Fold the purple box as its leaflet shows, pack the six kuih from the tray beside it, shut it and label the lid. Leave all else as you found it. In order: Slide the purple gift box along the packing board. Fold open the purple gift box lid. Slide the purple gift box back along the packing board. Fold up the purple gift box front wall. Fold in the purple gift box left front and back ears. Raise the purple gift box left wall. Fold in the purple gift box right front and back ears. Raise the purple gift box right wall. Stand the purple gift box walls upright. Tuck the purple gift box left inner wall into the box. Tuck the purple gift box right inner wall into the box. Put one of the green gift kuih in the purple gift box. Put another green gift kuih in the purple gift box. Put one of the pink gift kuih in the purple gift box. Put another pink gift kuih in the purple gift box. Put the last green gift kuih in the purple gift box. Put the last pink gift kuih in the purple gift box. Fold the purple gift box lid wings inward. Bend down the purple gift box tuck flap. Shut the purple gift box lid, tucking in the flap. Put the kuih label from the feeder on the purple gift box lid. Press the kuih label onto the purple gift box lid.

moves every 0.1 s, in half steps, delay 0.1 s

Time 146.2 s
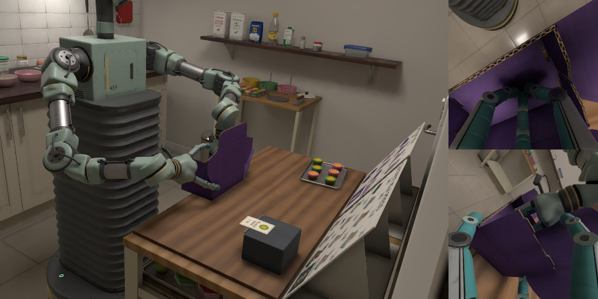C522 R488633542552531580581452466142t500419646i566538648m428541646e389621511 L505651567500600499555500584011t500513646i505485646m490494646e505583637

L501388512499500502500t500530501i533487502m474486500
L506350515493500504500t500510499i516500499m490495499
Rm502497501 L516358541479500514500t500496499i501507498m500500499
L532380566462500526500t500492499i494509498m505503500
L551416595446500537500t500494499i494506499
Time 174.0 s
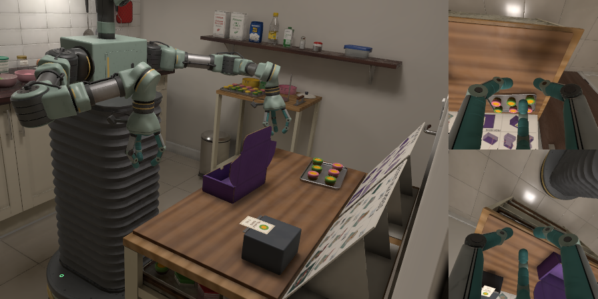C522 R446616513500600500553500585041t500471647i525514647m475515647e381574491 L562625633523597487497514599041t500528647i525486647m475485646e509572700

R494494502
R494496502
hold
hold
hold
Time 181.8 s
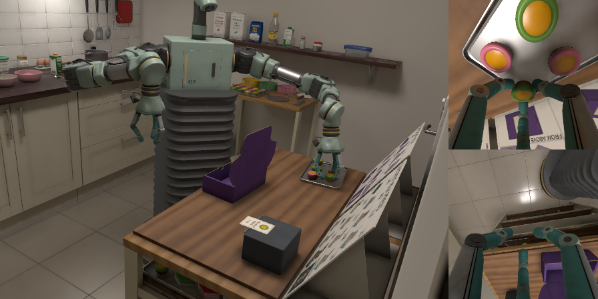C522 R443616560500600500595500532041t500471647i525514647m475515647e378574583 L606645575509597476561513578036t500526646i522487646m477487646e607582660

L402456544t500497499i496502499
L381474554t500496499i495502499m505502499
L374484557t500495499
L373490559i494503498m506503498
L372490556
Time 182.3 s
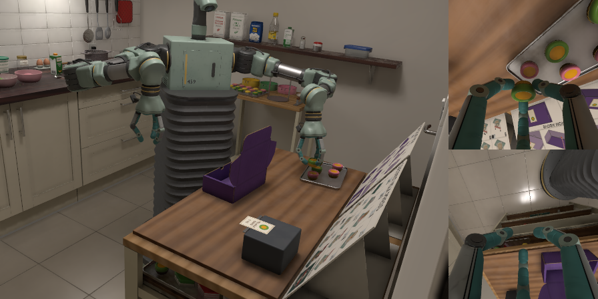C522 R443616560500600500595500532041t500471647i525514647m475515647e378574583 L587636583510596475561514578036t500526646i522487646m477487646e610577663

L370486552
L369482546
L366476537
L369472515
L371470487500500500500
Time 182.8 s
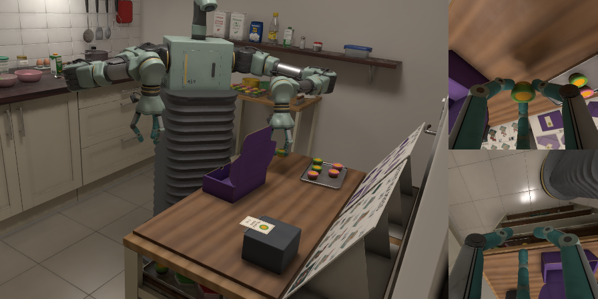C522 R443616560500600500595500532041t500471647i525514647m475515647e378574583 L556632595510596475562514578035t500525646i522488646m477487646e604573651

L378474455
L386478429
L399484410
L410490398
L418494393
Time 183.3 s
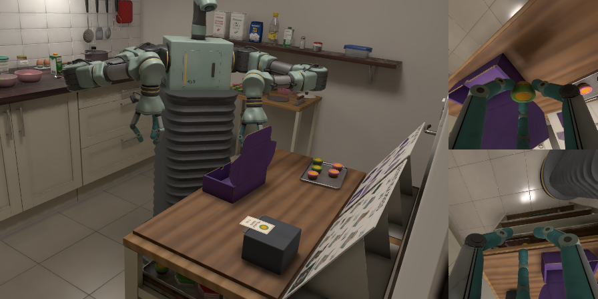C522 R442616559500600500595500532041t500471647i525514647m475515647e378574583 L533628584510596476561513578035t500525646i522488646m477487646e589568631

L423496389
L427496387e395520433
L431498385e387524438
L444502384e391532450
L466508380
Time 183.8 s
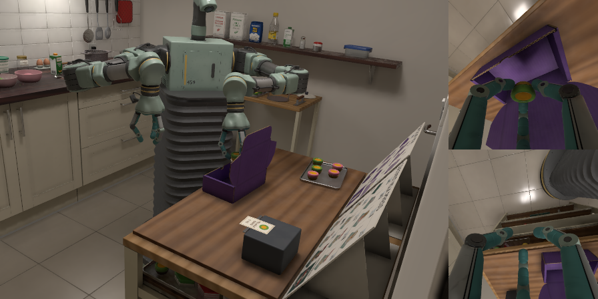C522 R442616560500600500595500532041t500471647i525514647m475515647e378574583 L515628560510597476561513578035t500525646i521488646m477487646e566569615

L487512402
L502512441
L506504480
hold
hold
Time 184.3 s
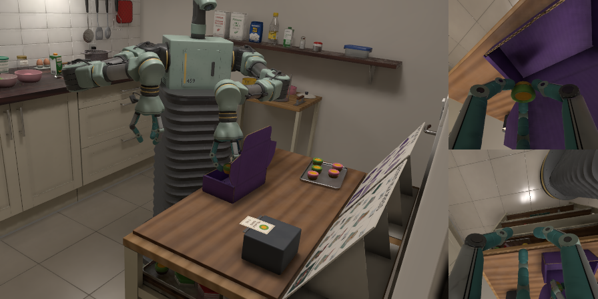C522 R442616559500600500595500532041t500471647i525514647m475515647e378573583 L510630541510597476561513578035t500525646i521488646m477487646e551573610

hold
hold
hold
L502498504
L504498505m506504498
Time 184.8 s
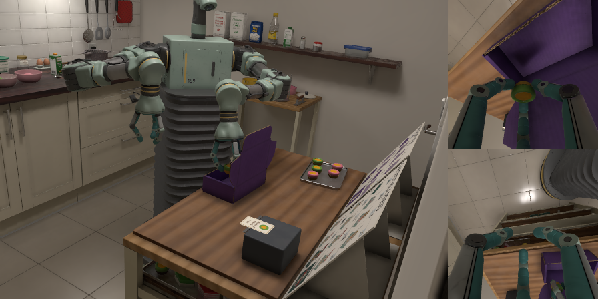C522 R442616560500600500595500532041t500471647i525514647m475515647e378573583 L511630541510596476562513578035t500525646i521488646m477487646e551573610

hold
hold
hold
L502530504
L501564506
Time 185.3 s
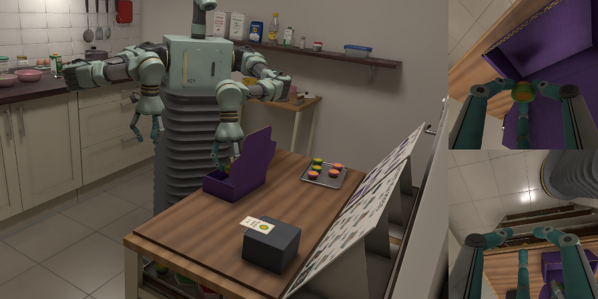C522 R442616560500600500595500532041t500471647i525514647m475515647e378573583 L511631542510596475561514578034t500525646i521488646m477487646e551574610

L501592506
L499590504
L501572503
L502548504498502499500
L502522504
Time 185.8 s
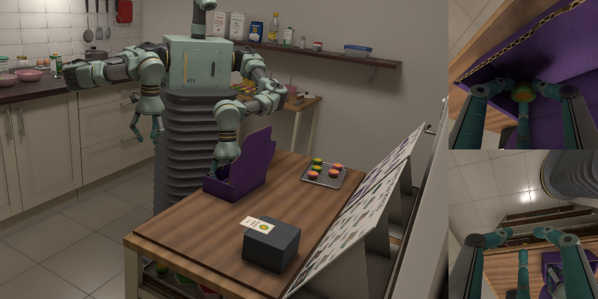C522 R442616559500600500595500532041t500471647i525514647m475515647e378573583 L511649542510596476562513578034t500525646i521488646m477487646e550585611

hold
hold
hold
Lt500498499i498501499m503502499
Lt500501500i499500500m501500500
Lt500502500i501499500m499499500
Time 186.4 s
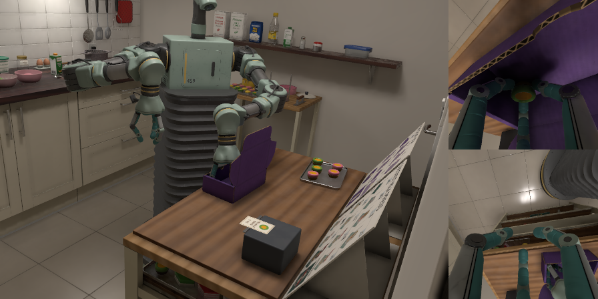C522 R442616559500600500595500532041t500471647i525514647m475515647e378573583 L511650542510596475562513577035t500526646i522488646m477487646e550586611

Lt500503500i502499500m498499500
Lt500503500i504498500m497498500
Lt500503500m497498500
Lm498499500
Lt500502500i502499500m499499500
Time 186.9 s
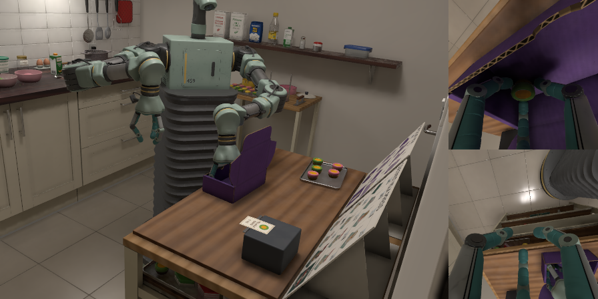C522 R442616560500600500595500532041t500471647i525514647m475515647e378573583 L511650542510596475562513577044t500530646i526486646m473485646e550586611

L501498503
Lt500502500i501499500m499499500
L499488504
L499472504
L501446503
L501422503i501499500
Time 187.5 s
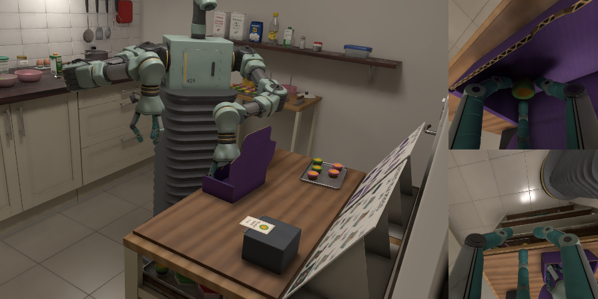C522 R442616559500600500595500532041t500471647i525514647m475515647e378573583 L511646542510596475562514577047t500532646i527485646m472484646e550584611

L502404518t500500501i501499501
L500396546
L511414583502500501500
L532446613503504499500
L557480633507510497500
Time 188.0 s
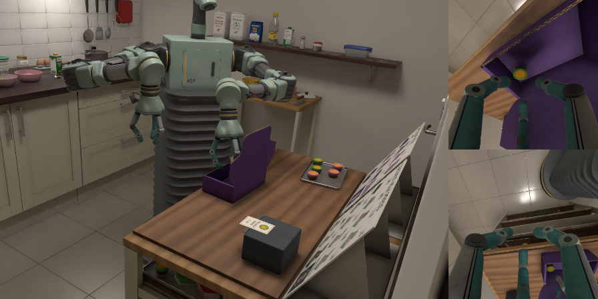C522 R442616559500600500595500532041t500471647i525514647m475515647e378573583 L511629550510596475562514577049t500532647i528483647m472484646e557574612

L576496637512516493500
L585500635516522494500
L590500631517524492500
L595504627517526492500
L605508620517524492500
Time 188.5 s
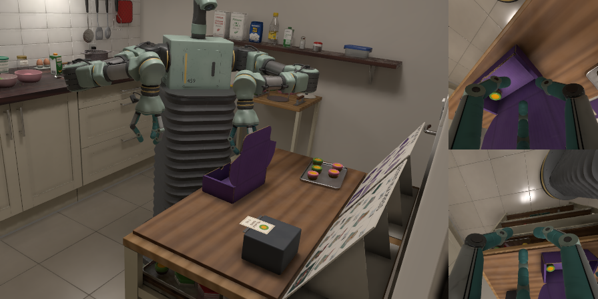C522 R442616560500600500595500532041t500471647i525514647m475515647e378573583 L530628581511598482574504567048t500532647i528484647m472484646e584568627

L616514606517524492500
L628518592517524492500e585518602
L636518578517526492500e578524606
L641514567517526492500e571526612
L645510560516524491500
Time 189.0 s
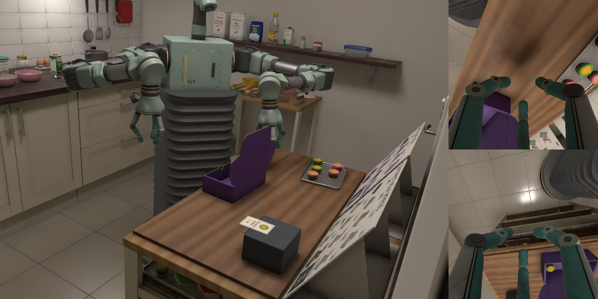C522 R442616560500600500595500532041t500471647i525514647m475515647e378574583 L555631599514599491584493553048t500532647i528484647m472484646e601569645

L646508556516524491500
L646508556513520492500
L646508556
L646508556
L645514558
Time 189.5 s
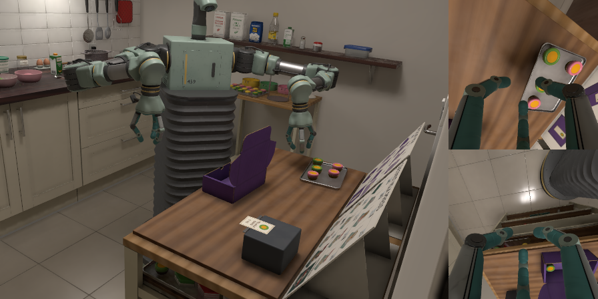C522 R443616560500600500595500532041t500471647i525514647m475515647e378574583 L587633611517598497591485540048t500532647i528484647m472484646e613572670

L615512547
L570508528
hold
hold
hold
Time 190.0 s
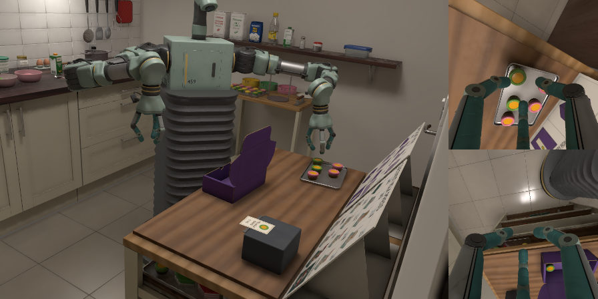C522 R443616560500600500595500532041t500471647i525514647m475515647e378574583 L606636618518598497591485540048t500532647i528484647m472484646e616573687

hold
hold
hold
L496496502
L494496501
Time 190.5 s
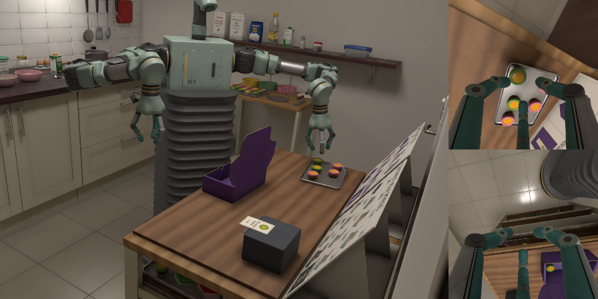C522 R443616560500600500595500532041t500471647i525514647m475515647e378574583 L606636618518598497591485540048t500532647i528484647m472484646e616573687

hold
hold
hold
L495516504t500504500i503498500m496498501
L491534503t500505500i504498500
L489554505
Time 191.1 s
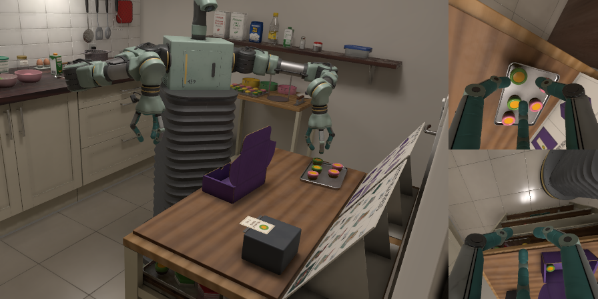C522 R443616560500600500595500532041t500471647i525514647m475515647e378574583 L605636618518598497590485540050t500533647i529483647m472484646e616573687

L493560503m498499500
L498554503
L499542502
L499522502
hold
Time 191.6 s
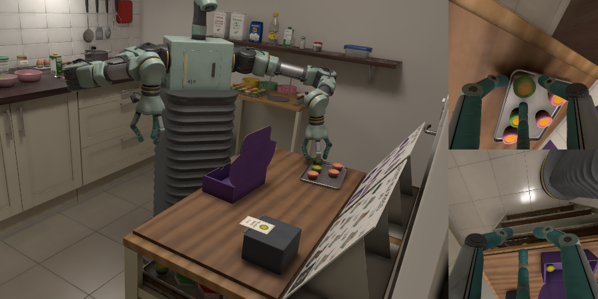C522 R443616560500600500595500532041t500471647i525514647m475515647e378574583 L604648618518598498591484540058t500537647i532481647m468482647e616578686

hold
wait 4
L500496500
hold
hold
hold
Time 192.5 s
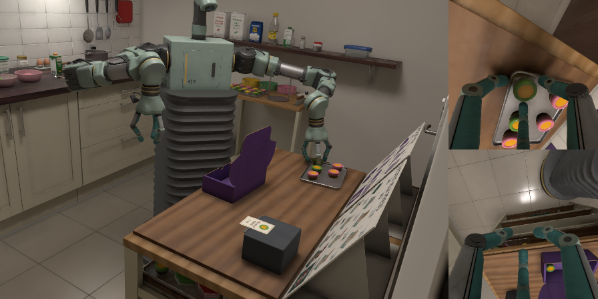C522 R443616560500600500595500532041t500471647i525514647m475515647e378574583 L604649618518598497591485540058t500537647i532481647m468482647e615579686

Lt500495500i496502500m504502500
Lt500487500i489506500m511506500
Lt500487500i489506500m511506500
Lt500487499i500500499m511507499
Lt500499498i497502498m502501498
Lt500497497i492505496m506504496
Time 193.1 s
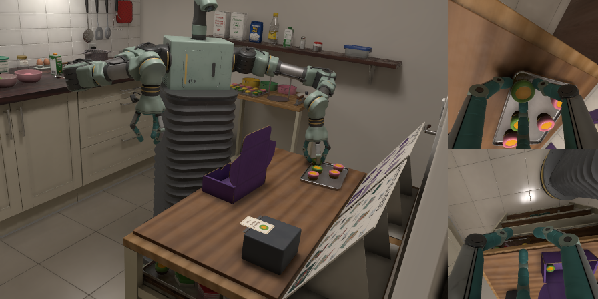C522 R443616560500600500595500532041t500471647i525514647m475515647e378574583 L604649618518598497591485540039t500525648i526485647m477486648e615579686

Lt500498498i494504498m504504497
Li497502499
Lt500496499i497501499
L499498502i496502499m505504498
Lt500495498i495503498
hold
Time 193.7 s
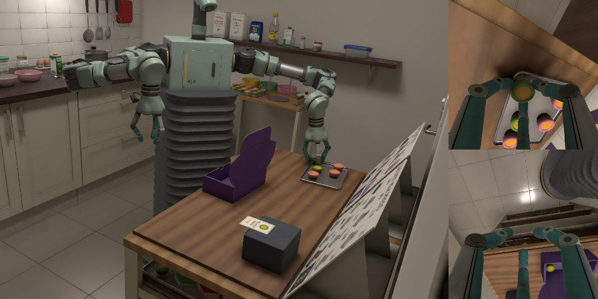C522 R443616560500600500595500532041t500471647i525514647m475515647e378574583 L604649618518598497591485540037t500526646i524486646m477487646e615579686

L499496502m505505498
L499490502
L499480502
L499456502
L491434499
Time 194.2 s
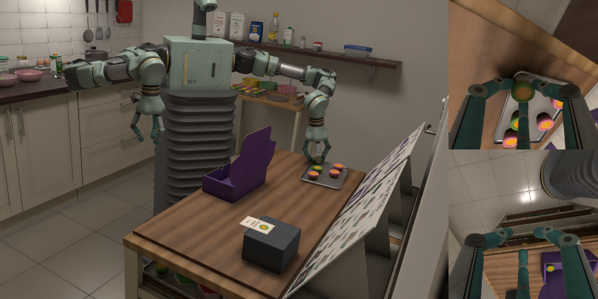C522 R443616560500600500595500532041t500471647i525514647m475515647e378574583 L604648618518598497591484540036t500525646i523487645m477488646e616578686

L460428487
L422440473
L390460459
L377472453
L373480452
